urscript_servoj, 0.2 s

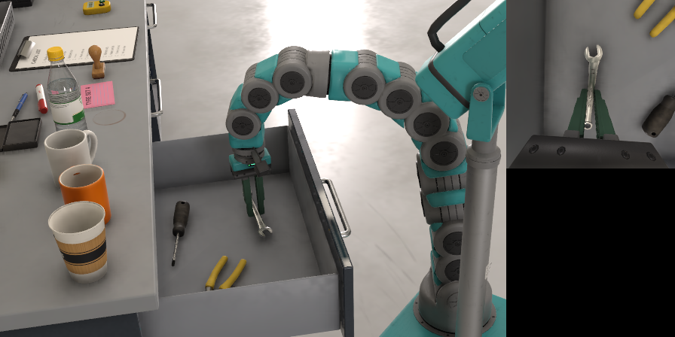R joints -33 3 0 19 -2 32 71, 419 228 31, 0 -3 -100, 62 78 -2, 13. Torso joints 189. Camera -539 1345 1044, 55 -65 -53, -79 -61 -7
servoj([-0.5734, 0.0554, 0.0051, 0.3236, -0.0295, 0.5652, 1.2373])
rq_move(214)
set_torso([0.189])

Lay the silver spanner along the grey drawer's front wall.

servoj([-0.6177, 0.0321, -0.0231, 0.3458, 0.0343, 0.5713, 1.3635])
rq_move(254)
